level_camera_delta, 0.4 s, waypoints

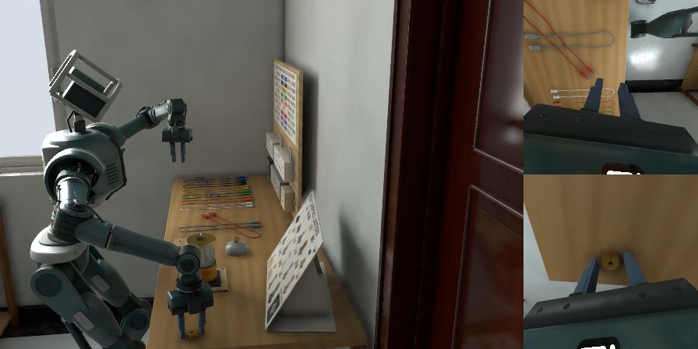R -193 789 1201, -1 100 0, 91 1 41, 42. L -335 524 1988, 0 100 0, -99 0 14, 27. Base. Camera 805, 0 29 96, 100 1 0

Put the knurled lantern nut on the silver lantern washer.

R500502500500500500479 L500500500 B500500500
